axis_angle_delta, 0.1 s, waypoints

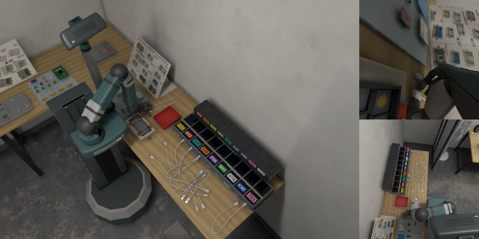R -40 453 -1, 34 37 -87, -74 68 0, 15, tips 17 26 106, 17 68 107, 7 43 74. Base. Camera 1104 -136 1703, -46 34 -82, 62 78 -3

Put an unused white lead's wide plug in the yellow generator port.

position: 0.1 0.2 -0.2; rotation: -0.41 0.53 -0.74 0.6; gripper: 1.5; thumb: 0.0 -0.1 0.0; index: 0.0 0.2 0.1; middle: 0.0 0.0 -0.1
base: 0.0 0.0 0.0
